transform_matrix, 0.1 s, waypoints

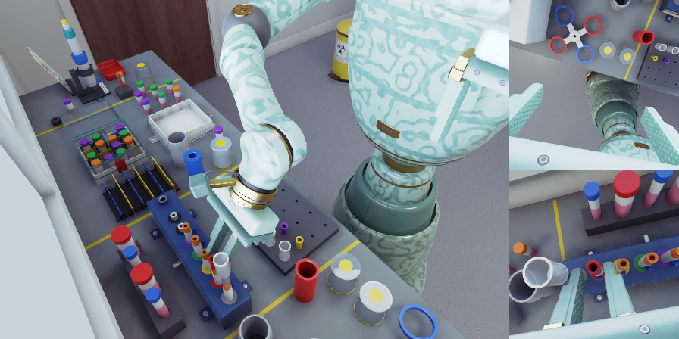R 641 19 145, 53 -5 -84, -8 -100 1, 22. L 445 258 410, 0 0 -100, 0 -100 0, 110. Base. Camera 768 296 657, -41 -55 -73, -77 64 -4
right matrix: 0.842 -0.077 0.534 0.641 -0.061 -0.997 -0.049 0.019 0.536 0.009 -0.844 0.145; gripper: 0.022
left matrix: 1.000 0.001 -0.001 0.445 0.001 -1.000 0.000 0.258 -0.001 0.000 -1.000 0.410; gripper: 0.110
base: 0.000 0.000 0.000

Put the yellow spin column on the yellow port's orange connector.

right matrix: 0.844 -0.078 0.531 0.576 -0.060 -0.997 -0.050 0.028 0.533 0.011 -0.846 0.136
left matrix: 1.000 0.001 0.000 0.444 0.001 -1.000 0.000 0.257 0.000 0.000 -1.000 0.410
